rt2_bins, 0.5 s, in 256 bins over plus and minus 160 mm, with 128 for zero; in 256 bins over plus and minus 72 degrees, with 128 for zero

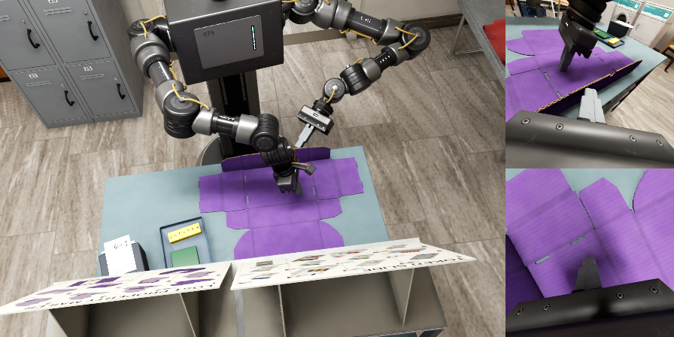R 580 99 17, 13 29 -95, 92 -39 1, 0. L 444 140 65, 56 -72 -42, -79 -61 0, 0. Base. Camera 1301 -112 1279, -55 6 -83, 23 97 -8

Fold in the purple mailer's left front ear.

0 128 128 128 128 128 128 255 111 167 108 145 137 99 255 128 128 128
